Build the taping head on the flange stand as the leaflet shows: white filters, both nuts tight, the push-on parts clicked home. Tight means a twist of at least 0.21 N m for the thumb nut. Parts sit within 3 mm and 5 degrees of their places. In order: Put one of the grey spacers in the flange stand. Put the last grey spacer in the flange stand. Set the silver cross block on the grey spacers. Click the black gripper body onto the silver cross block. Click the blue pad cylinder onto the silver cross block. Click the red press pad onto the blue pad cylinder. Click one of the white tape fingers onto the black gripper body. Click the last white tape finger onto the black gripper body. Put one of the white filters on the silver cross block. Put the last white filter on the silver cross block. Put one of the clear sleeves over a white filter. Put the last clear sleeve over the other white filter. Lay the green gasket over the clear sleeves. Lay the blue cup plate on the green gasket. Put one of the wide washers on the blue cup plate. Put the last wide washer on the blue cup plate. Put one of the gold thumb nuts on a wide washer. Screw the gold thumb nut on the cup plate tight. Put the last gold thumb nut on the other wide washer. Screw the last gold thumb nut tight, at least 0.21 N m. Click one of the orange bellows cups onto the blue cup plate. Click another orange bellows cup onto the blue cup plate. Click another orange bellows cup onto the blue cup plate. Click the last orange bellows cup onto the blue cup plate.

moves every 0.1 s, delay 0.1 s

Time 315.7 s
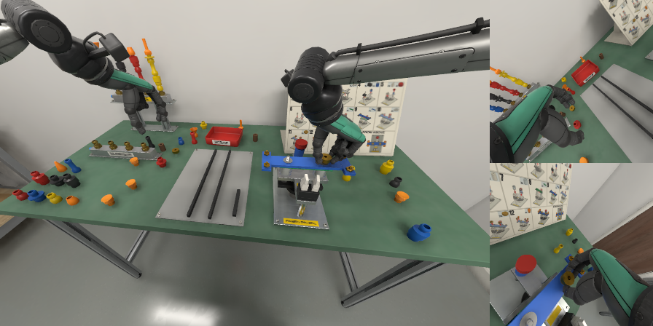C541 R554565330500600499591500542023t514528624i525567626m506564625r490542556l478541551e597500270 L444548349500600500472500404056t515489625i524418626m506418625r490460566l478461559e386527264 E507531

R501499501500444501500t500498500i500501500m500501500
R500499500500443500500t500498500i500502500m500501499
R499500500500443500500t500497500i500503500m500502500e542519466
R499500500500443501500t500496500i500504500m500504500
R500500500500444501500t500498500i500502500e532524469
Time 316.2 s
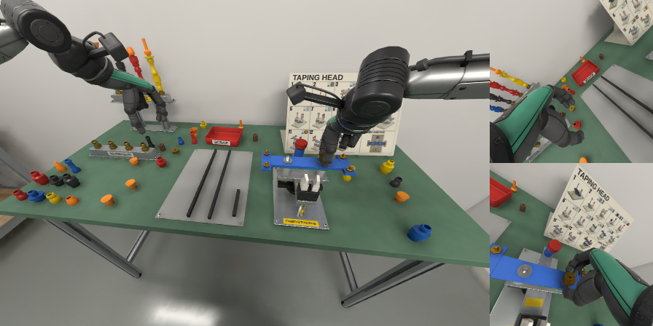C541 R554565330501600499510501599030t514524624i524571626m506568625r490542557l478541552e617508254 L444548350500600500472500404056t515489625i524418626m506418625r490460566l478461559e386527264 E507531

R501500500500446501500i500501500
R501500500500449501500m500502500r500499501l501500501
R501500501500451502500t501500500r500498503l501499502
R500500501500452502500r500497503l501498503
R500500501499452501500m501501500r500499506l500499505e500525515
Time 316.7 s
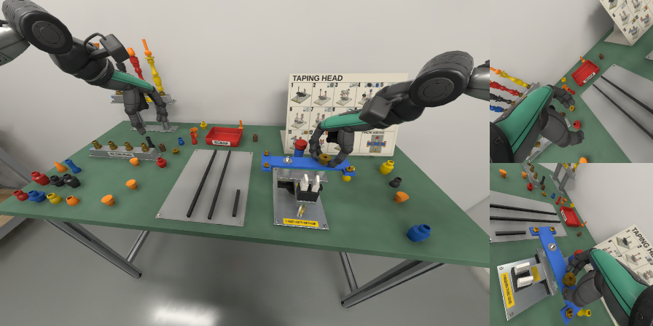C541 R555565331501600500434500575032t514523624i524571626m506570625r490540560l479540554e625519249 L444548350500600500472500404056t515489625i524418626m506418625r490460566l478461559e386527264 E507531

R500501501499450501500t501499500i499499500
R500502501498446501500t501500500i499498499l500500503
R499499501499443501500t500504500i499494499m500495500r500501503l501500503
R498499499499442501500i500495500e469504542
R498499499499442501500
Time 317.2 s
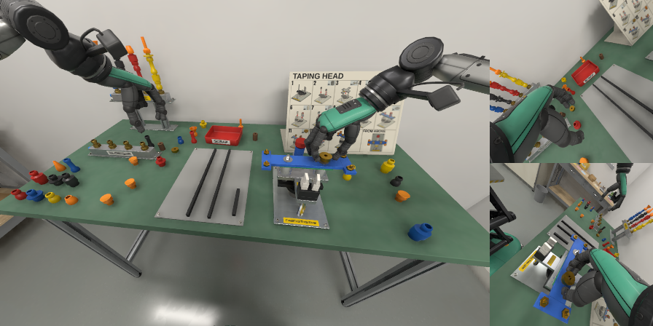C541 R554564331500600501403500477026t515526624i524568626m506567625r490540566l479539560e616526264 L444548349500600500472500404056t515489625i524418626m506418625r490460566l478461559e386528264 E507531

R498499499498442500500t500503500i500502500m500495500
R499501499498471500500t500499500i500499500m500499500e477500521
R499501500499516499500t501507499i499496499m500497499r500500499l500500499
R501500498500547499500t501513497i499492499m500496498r500500497l500500497e532497470
R502499497500556499500t502515496i499492498m500494497
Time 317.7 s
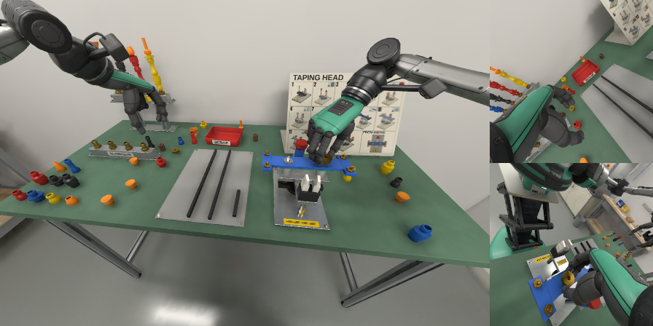C541 R554565331501600500404501472022t514528624i524566625m506564625r490541565l479539559e613526268 L444548349500600500472500404056t515489625i524418626m506418625r490460566l478461559e386527263 E507531

R501499497500558500500t503515496i499492498r500500497l501500497e533495458
R500499497500558500500m499494497r500500497l501500498
R500499497501556500500t505514496l501500498
R499499497501553500500r500500497l500500498e512488473
R499499497501551500500l500500498
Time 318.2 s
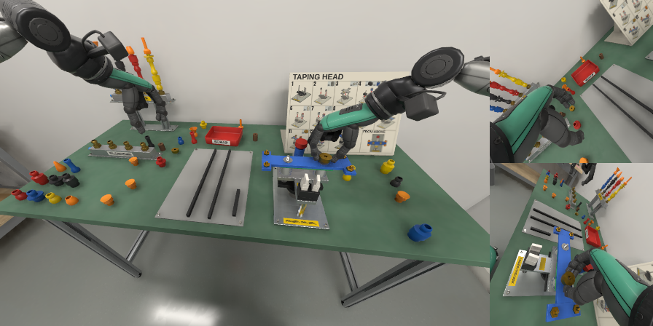C541 R555565331501600500425501566021t513529624i524566625m506564624r491540561l479539555e624523250 L444548349500600500472500404056t515489625i524418626m506418625r490460566l478461559e386527263 E507531

R498499497501551500500i499492497r499500497l500500498
R497499497500551500500
R497499498500554500500i499491497m500494498r500501498l500501498e487481514
R497499498501557499500
R497498499501558498500e469474533
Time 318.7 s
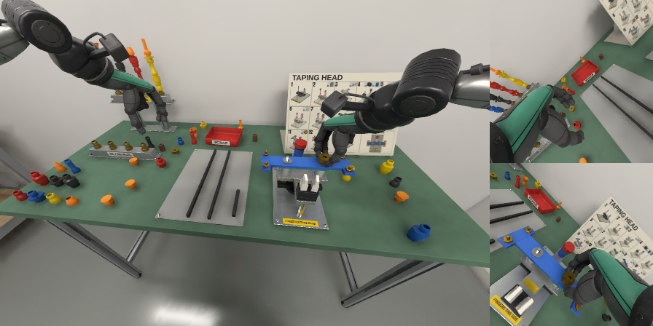C541 R555565330500600499520501598021t513530624i524567625m505564624r490541557l479540552e620514253 L444548349500600500472500404056t515489625i524418626m506418625r490460566l478461559e386527264 E507531

R497498499501558499500t505513496r499501499l500501499
R498498500501558499500e458479537
R498498500500558498500
R497498501500558498500r500501499e449479531
R498498501500555498500e450476522
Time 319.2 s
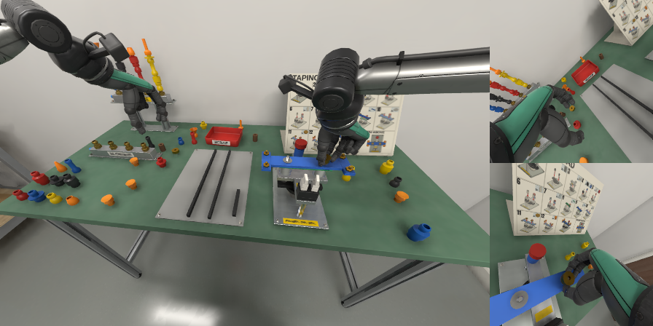C541 R554565330499600499594501533021t514529624i524566625m505563624r490542556l478541551e600504270 L444548349500600500472500404056t515489625i524418626m506418625r490460566l478461559e386527264 E507531

R498497501501536498500
hold
hold
hold
R500498501500478500500t503510498i499493499m500497499e513496489
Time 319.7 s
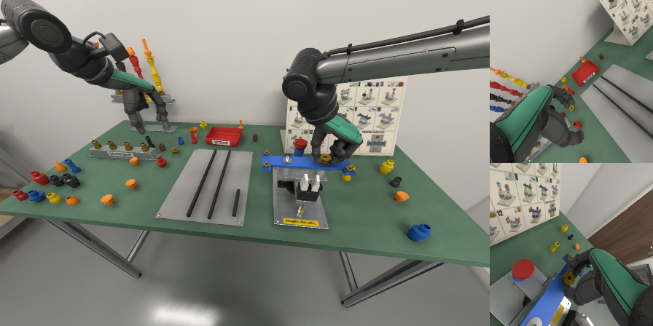C541 R554565330500600499599500512021t514529623i524566625m505563624r490542556l478541551e592501274 L444548349500600500472500404056t515489625i524418626m506418625r490460566l478461559e386527264 E507531

R501498501500455500500t501504500i500498500m500499500
R501498500500443501500t499499500i500501500m500501500e541502470
R501499500500442501500t499499500
R500499500500442501500t499498500i500502500m500502500e543515465
R500500500500443501500t499498500i500502500m500503500
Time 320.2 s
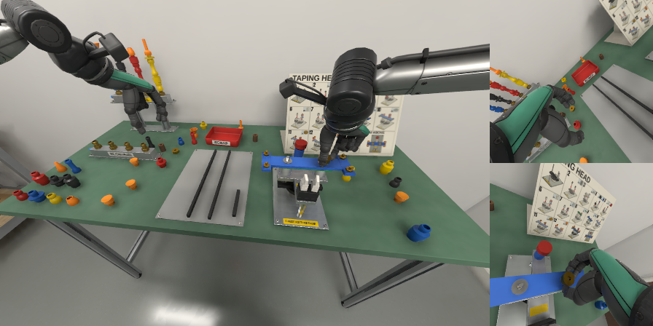C541 R555565330500600499549501587025t515527624i524569625m505565624r490542556l478541551e611504259 L444548350500600500472500404056t515489625i524418626m506418625r490460566l478461559e386527264 E507531

R499500500500444501500t500498500i500502500
R500500500500445501500i500501500e527524473
R501500501500447501500i500499500
R500500501500450502500
R500501501500452502500
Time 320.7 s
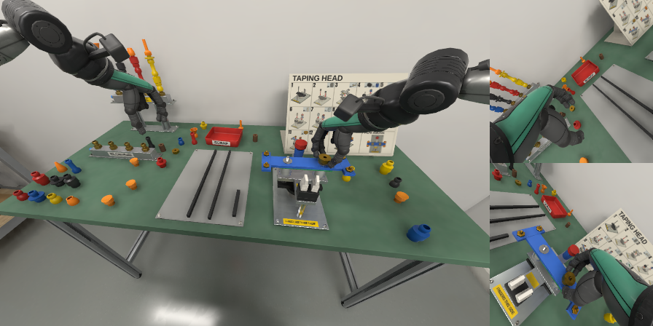C541 R555565331501600499455501589028t514525624i524569625m505568625r490542556l478541551e624516248 L444548350500600500472500404056t515489625i524418626m506418625r490460566l478461559e386527264 E507531

R500500501500453501500m500501500r500499501l500499501e502524510
R500500501499452501500t500499500i500501500m501502500r500497503l501498503
R499501501498448501500t500498500m501503500r500498506l500498505
R499500501499444501500t501503500i500497500m501498500r500499509l501499508
R498500500499442501500t501504500i500495500m500496501
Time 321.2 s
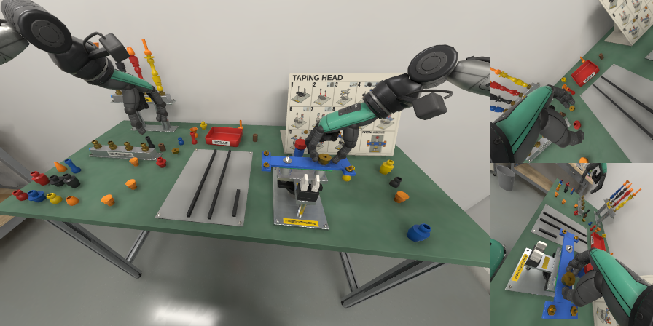C541 R555565331501600501400501509028t515525624i524568625m506568625r490540564l479539558e620525258 L444548349500600500472500404056t515489625i524418626m506418625r490460566l478461559e386527264 E507531

R498500500499442501500
R498500500498442500500t500504500i499500500m500496500l500500501e460502542
R498500499498452500500t500503499i499498499m500499499
R498500499499492500500t500509497i499495498m500497498r500501498l500500498
R500500499500533499500t501515496i499491498m500495498r500500497l501500497e523499479
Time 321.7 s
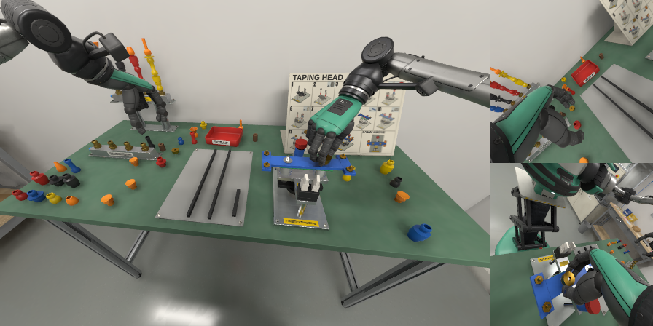C541 R554565331500600500416500446023t515527624i523566625m506564624r490540566l479539560e607527273 L444548349500600500472500404056t515489625i524418626m506418625r490460566l478461559e386527263 E507531

R502499498500554499500t501517495m500494498
R502499497500558500500r500500497l501500497e535496459
R500500497500558500500i499491498m500494498r500500497
R500500497500557500500t505515496l500500498e523489462
R500499497500554500500r500500497l500500498
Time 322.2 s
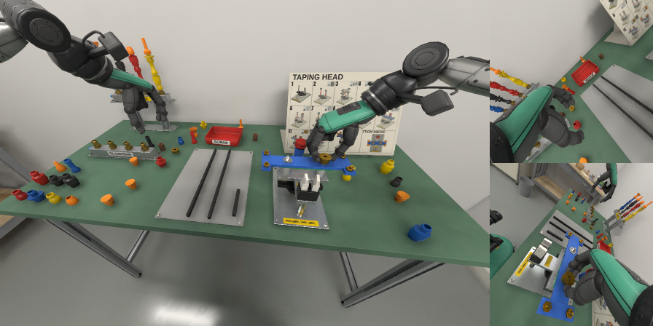C541 R555565331500600500414501551020t513529623i524565625m506564624r490540561l479539555e623524254 L444548349500600500472500404056t515489625i524418626m506418625r490460566l478461559e386528263 E507531

R500499497500552500500
R499500497500551499500r500501497l500501498
R498500497501550499500
R498499497501552499500e491483508
R498499497500555499500t505515496m499493497r500501498l500501498
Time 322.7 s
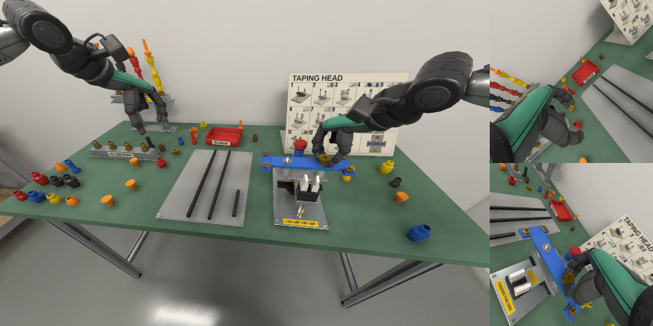C541 R555565330499600500489500599020t513530624i524566626m506564625r490541558l479540553e624518249 L444548349500600500472500404056t515489625i524418626m506418625r490460566l478461559e386527263 E507531

R498499498500557499500e473474529
R498499498500558498500
R498499498500559498500t505515496r499501499l500501499
R498499499500559498500e456482538
R498499500500558498500e453482534
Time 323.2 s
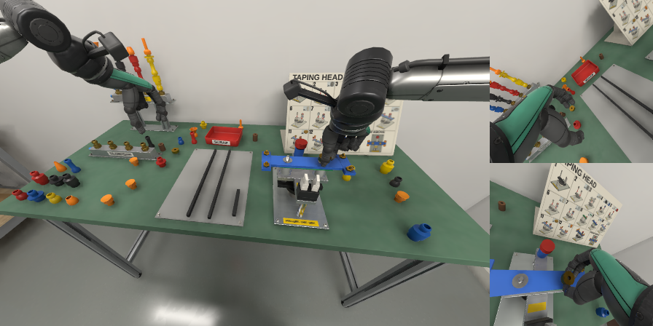C541 R555565330498600500574501568020t515529624i524566626m505563624r490542556l478542551e608507265 L444548349500600500472500404056t515489625i524418626m506418625r490460566l478461559e386527264 E507531

R498499500500558498500e448476527
R498499500500534498500t502508498i499495499m500497499e465480513
R500498500500489498500t500501500i500501500m500501500
R501499500499456500500t500499500e527498478
R502499500500444501500t500498500i500501500m500502500
